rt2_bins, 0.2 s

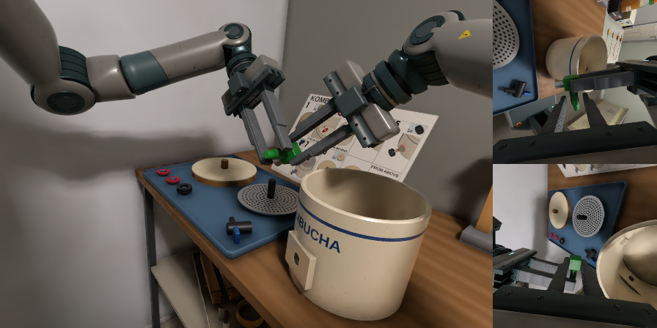R 576 140 205, -17 70 -70, -6 -71 -70, 29. L 533 147 208, -19 -71 -68, 15 -70 69, 40. Base. Camera 174 -165 355, 64 68 -35, 74 -67 6

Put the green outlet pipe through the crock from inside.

0 128 128 128 128 128 128 217 131 138 138 128 128 128 175 128 128 128
